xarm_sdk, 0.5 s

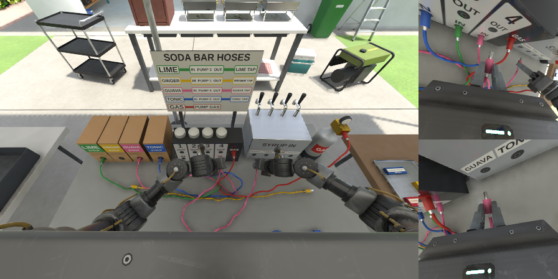R 487 -252 76, 45 21 -87, -9 -96 -28, 16. L 455 -47 150, 43 -38 -82, 0 -91 42, 16. Base. Head 0 54. Camera 123 1 823, 58 0 -81, 0 -100 0
right.set_servo_cartesian([486.6, -252.3, 75.9, -162.2, -24.3, -12.9])
right.set_gripper_position(127)
left.set_servo_cartesian([455.2, -47.1, 149.9, 152.9, -22.8, 11.5])
left.set_gripper_position(126)
base.move(0.0, 0.0, 0.0)
head.move(0.2, 54.3)

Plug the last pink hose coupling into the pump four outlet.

right.set_servo_cartesian([513.8, -253.2, 52.5, -162.4, -23.8, -9.5])
right.set_gripper_position(1)
left.set_servo_cartesian([490.5, -64.3, 118.1, 158.0, -23.3, 9.3])
left.set_gripper_position(3)
base.move(-0.1, 0.0, 0.0)
